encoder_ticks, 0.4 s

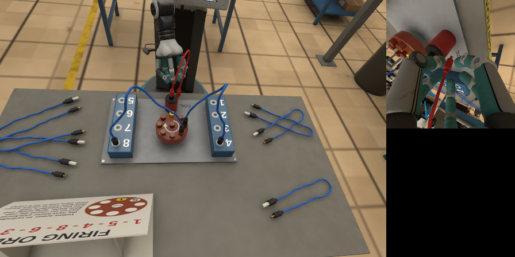R joints 11 29 143 -41 -30 -81, 495 2 915, 55 23 -80, -39 92 0, 34, tips 0 -27 147, 23 -8 147, 14 19 147, -14 20 147, -23 -8 147. Torso joints 755. Base. Camera 1128 21 1537, -54 9 -84, -2 99 12
2168,2376,3673,1585,1708,1122,34,0,-27,147,23,-8,147,14,19,147,-14,20,147,-23,-8,147,755,0,0,2048

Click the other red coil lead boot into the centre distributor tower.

2180,2397,3666,1559,1674,1129,16,0,-18,143,10,-3,141,6,9,140,-7,9,141,-10,-3,140,755,0,0,2048
